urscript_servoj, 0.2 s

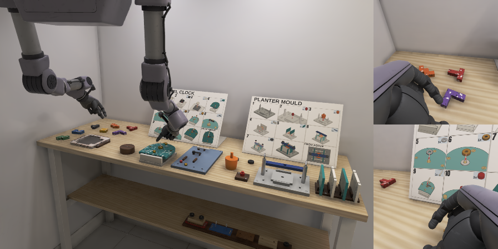R joints 3 -2 66 50 -31 -12, 477 -125 49, 11 65 -76, 99 -16 0, 13, tips 15 27 124, 22 66 125, 5 43 74, -11 40 66, -27 37 59. L joints 7 2 80 23 -48 16, 531 207 135, 6 -51 -86, -97 -24 8, 15, tips 15 -25 125, 22 -67 125, 5 -43 74, -11 -40 66, -27 -37 59. Torso joints 790. Base. Camera -785 -449 511, 95 14 -28, 15 -99 2
servoj([0.0608, -0.0341, 1.1455, 0.8671, -0.5458, -0.2065]) # right
rq_move(221) # right
set_thumb([0.015, 0.027, 0.124]) # right
set_index([0.022, 0.066, 0.125]) # right
set_middle([0.005, 0.043, 0.074]) # right
set_ring([-0.011, 0.040, 0.066]) # right
set_little([-0.027, 0.037, 0.059]) # right
servoj([0.1174, 0.0310, 1.3939, 0.4043, -0.8398, 0.2842]) # left
rq_move(216) # left
set_thumb([0.015, -0.025, 0.125]) # left
set_index([0.022, -0.067, 0.125]) # left
set_middle([0.005, -0.043, 0.074]) # left
set_ring([-0.011, -0.040, 0.066]) # left
set_little([-0.027, -0.037, 0.059]) # left
set_torso([0.790])
set_base([0.000, 0.000, 0.0000])

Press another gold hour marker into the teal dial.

servoj([0.0931, -0.0452, 1.0853, 0.7018, -0.4991, 0.0238]) # right
rq_move(219) # right
set_little([-0.027, 0.037, 0.060]) # right
rq_move(217) # left
set_thumb([0.014, -0.026, 0.124]) # left
set_index([0.022, -0.067, 0.126]) # left
set_middle([0.005, -0.044, 0.074]) # left
set_little([-0.027, -0.038, 0.060]) # left
set_base([0.000, 0.000, -0.0001])
